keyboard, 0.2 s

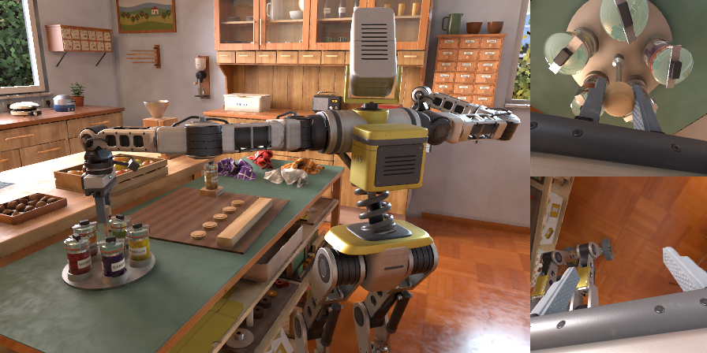R 577 327 1516, 0 100 0, 96 0 28, 110. L -422 400 1003, 0 100 0, 7 0 -100, 33. Base. Camera 555, 0 28 96, 100 -1 0

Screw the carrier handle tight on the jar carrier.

L> z15
